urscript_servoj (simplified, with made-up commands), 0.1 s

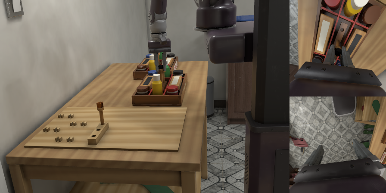R joints -7 -16 30 118 0 48 7, 312 -159 354, 0 0 -100, 0 100 0, 94. L joints 30 43 24 93 0 21 -25, 401 385 115, -1 0 -100, -7 100 0, 22. Torso joints 811. Base. Camera -994 297 480, 94 11 -33, 9 -99 -8
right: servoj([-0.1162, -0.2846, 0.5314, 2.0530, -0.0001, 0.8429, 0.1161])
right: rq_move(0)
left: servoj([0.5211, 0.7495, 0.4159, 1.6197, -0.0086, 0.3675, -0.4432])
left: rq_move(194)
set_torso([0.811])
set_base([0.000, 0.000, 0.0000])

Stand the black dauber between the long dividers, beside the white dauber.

left: servoj([0.5223, 0.7612, 0.4205, 1.6142, -0.0088, 0.3569, -0.4442])
left: rq_move(254)
set_base([0.000, 0.000, 0.0001])
